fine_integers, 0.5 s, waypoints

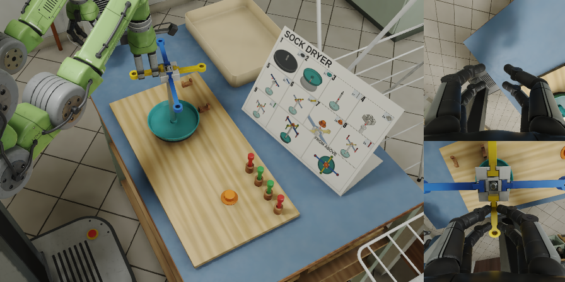R 452 40 266, 1 0 -100, -25 -97 0, 7, tips 18 -12 147, 18 11 147, -18 11 147, -18 -12 147. L 383 375 152, 0 0 -100, 82 -58 0, 31, tips 19 24 147, 18 -24 147, -18 -24 147, -18 24 147. Base. Camera 190 -810 1108, 29 53 -80, 88 -47 0
45163,4004,26583,-31156,3905,-77,702,1832,-1173,14659,1842,1129,14684,-1842,1123,14658,-1842,-1185,14658,38320,37471,15208,27895,14446,-73,3146,1855,2368,14664,1842,-2378,14650,-1842,-2431,14675,-1842,2355,14663,0,0,0

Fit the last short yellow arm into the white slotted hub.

45159,3985,25432,-31134,3895,-60,0,1831,-277,14301,1842,-196,14145,-1842,-80,14137,-1842,101,14127,38334,37462,15201,27901,14451,-70,3113,1855,2298,14661,1842,-2329,14646,-1842,-2479,14756,-1842,2399,14743,2,2,0
